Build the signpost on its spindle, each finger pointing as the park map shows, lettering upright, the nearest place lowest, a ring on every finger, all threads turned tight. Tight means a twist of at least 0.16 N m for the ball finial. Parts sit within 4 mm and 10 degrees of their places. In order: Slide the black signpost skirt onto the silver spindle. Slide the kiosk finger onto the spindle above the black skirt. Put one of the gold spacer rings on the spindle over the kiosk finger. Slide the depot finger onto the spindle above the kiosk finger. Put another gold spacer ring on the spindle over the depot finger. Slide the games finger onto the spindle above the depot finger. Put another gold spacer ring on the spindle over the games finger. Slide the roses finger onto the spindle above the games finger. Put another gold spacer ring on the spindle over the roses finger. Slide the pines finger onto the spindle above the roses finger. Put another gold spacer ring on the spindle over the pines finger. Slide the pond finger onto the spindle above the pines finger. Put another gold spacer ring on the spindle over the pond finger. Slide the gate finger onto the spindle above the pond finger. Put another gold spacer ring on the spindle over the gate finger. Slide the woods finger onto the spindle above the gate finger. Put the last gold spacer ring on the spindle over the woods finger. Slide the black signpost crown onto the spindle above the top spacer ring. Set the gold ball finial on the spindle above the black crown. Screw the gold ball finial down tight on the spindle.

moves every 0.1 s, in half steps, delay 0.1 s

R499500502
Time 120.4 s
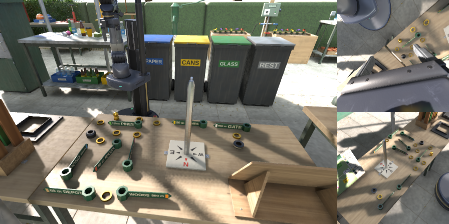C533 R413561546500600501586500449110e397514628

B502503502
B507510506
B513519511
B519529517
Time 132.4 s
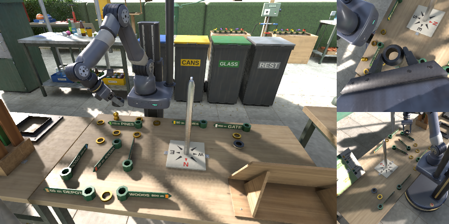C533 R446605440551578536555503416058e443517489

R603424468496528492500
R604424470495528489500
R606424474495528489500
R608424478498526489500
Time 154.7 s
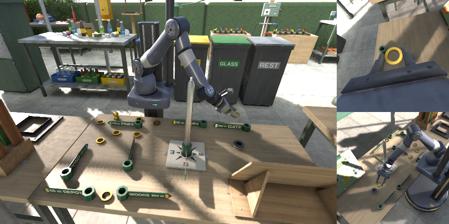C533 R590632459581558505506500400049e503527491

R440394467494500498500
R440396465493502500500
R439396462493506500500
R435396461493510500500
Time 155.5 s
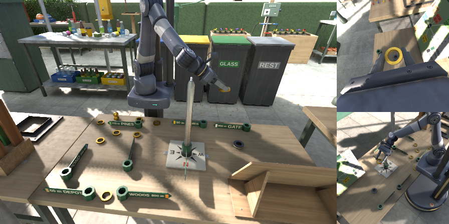C533 R562587442581558489494490401049e474508511

R413412464500528500500
R403424462505534503500
R396438462509538504500
R399464464512538503500
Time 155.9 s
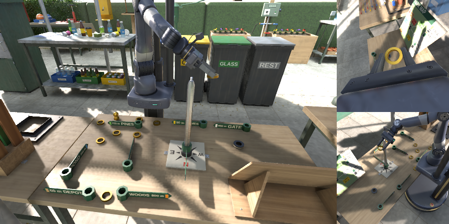C533 R542569434576559472472492404049e464504524

R410486466515536503500
R435502476513528502500
R461506486509516501500
R481506492503508502500
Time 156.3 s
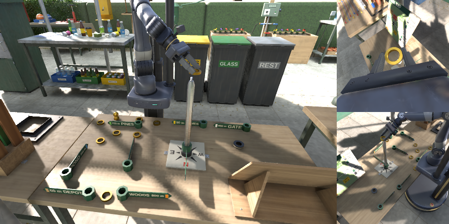C533 R525566428567564462450500413049e461504527

R494502498502502501500
hold
hold
R500516500
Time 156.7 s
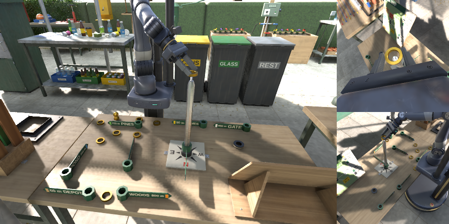C533 R524566427566565461449501414049e461504527

R502534501
R501552503
R499568502
R497586501
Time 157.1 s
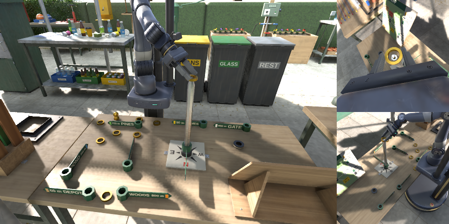C533 R524575427566564461449501414049e463504523

R497604501
R499616502
R499626502
R499628502
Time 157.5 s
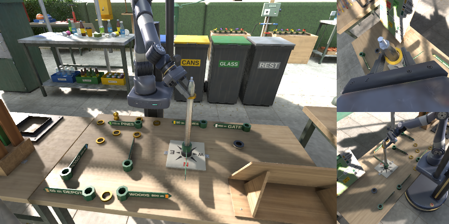C533 R524599427566565461449501414049e467507510

R497628501
R497628501
R497628501
R499624502
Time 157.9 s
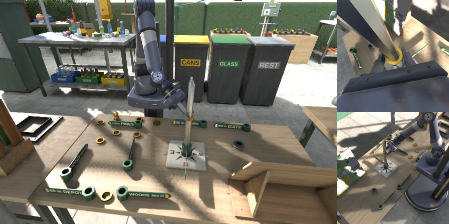C533 R524628427566565462449501414049e474518487

R499622502
R497616501
R497600501
R499568502
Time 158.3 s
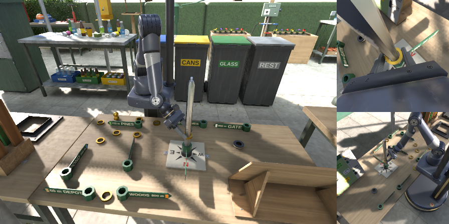C533 R524654428566565462449501414049e480536468

R499540502499500502515
R499516502
hold
hold
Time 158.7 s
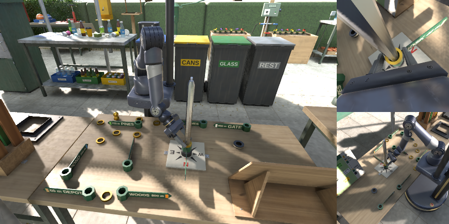C533 R524662428565565461449500414063e481541464

hold
hold
R488484507
R476466515
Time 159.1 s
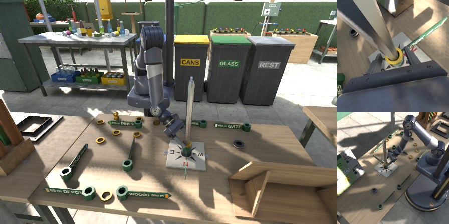C533 R523661428565565461449501414064e480539465

R455450525500502500500
R436446532503506502500
R429460513513522509500
R427480487522540514500
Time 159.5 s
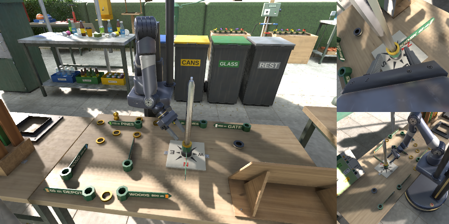C533 R511651433560569459442503418064e472528473

R421496464525552517500
R410504447522556517500
R405506434517558518500
R401506425512560518500
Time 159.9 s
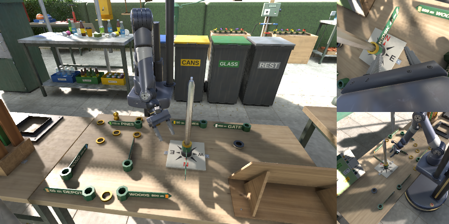C533 R492652422533582453415504448064e469524478

R397504420509562516500
R397502420506562516500
R395498416502564516500
R395494413497566515500
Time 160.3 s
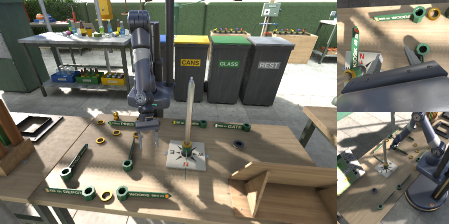C533 R470653405500586449400495493064e466527474

R395496416494564513500
R396498421489562512500
R397502424488564511500
R402506430488564511500
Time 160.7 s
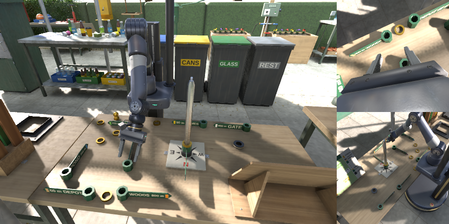C533 R448653388468582452409488539064e463535465

R407512438486562510500
R412516444483562511500
R418526450479562510500
R425534457478558512500
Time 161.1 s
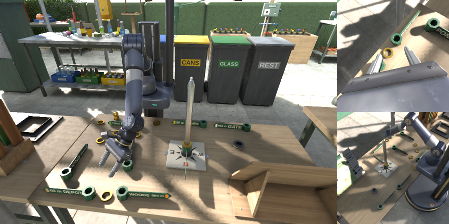C533 R429657375443574464438490578064e461551454

R437538468479552510500
R450540478480546508500
R467532488486532507500
R480522494491520506500
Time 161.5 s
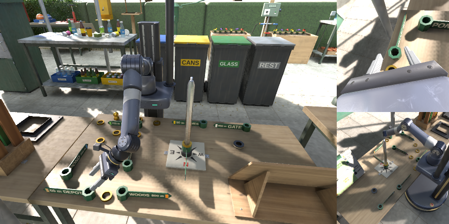C533 R418665370428565477468498595064e460569447

hold
R497502501497502501500
hold
hold
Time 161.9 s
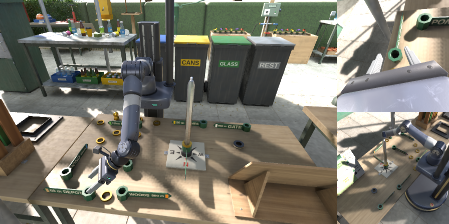C533 R417666369426564478471500596064e460572446

hold
R485506497501500498500
R471518493
R473544494501498498500
R483562496
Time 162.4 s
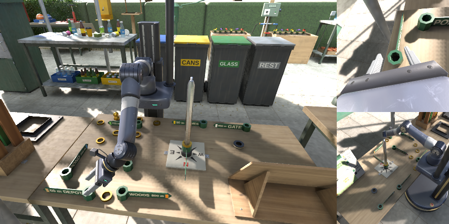C533 R412671368427565478471499596064e457577445

R491556499
R497536501
R502516501
hold
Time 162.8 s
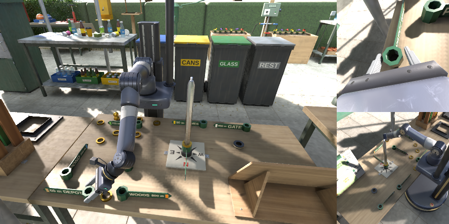C533 R411680368427565478471499596064e456585443

hold
R499498502498500499471
hold
hold
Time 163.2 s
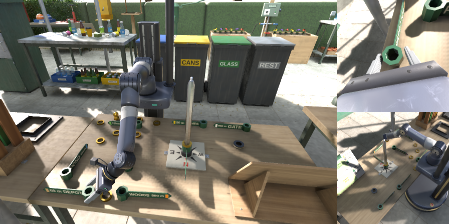C533 R411680368427565478471500596055e456584443

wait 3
R499498502500500500500
hold
hold
R499480502
